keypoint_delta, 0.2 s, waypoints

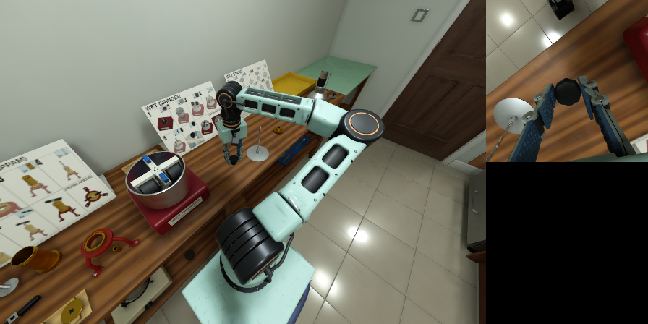R -40 515 476, 0 100 1, -90 0 -43, 38. Base. Camera 674, 0 75 66, 100 0 0

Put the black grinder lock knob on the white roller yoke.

R494448500489500496516500498
